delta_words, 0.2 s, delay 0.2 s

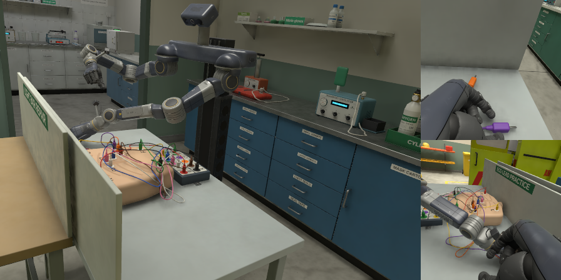R -520 335 1646, 50 85 -18, 0 -21 -98, 11, tips 14 29 124, 15 66 125, 6 43 74, -10 41 66, -21 39 60. L -606 570 1488, -50 72 49, 70 0 72, 12, tips 15 -28 125, 15 -66 126, 7 -43 74, -10 -41 66, -21 -39 60. Base. Camera 590, 3 33 94, 100 -10 0

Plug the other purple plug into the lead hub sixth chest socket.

R right 0 close 1t500500500i499500500m500500500r500500499l500500500 L left 4 down 7 away 5 tipaway 0t500500500i500500500m500500500r500500500l499500500 B500500500
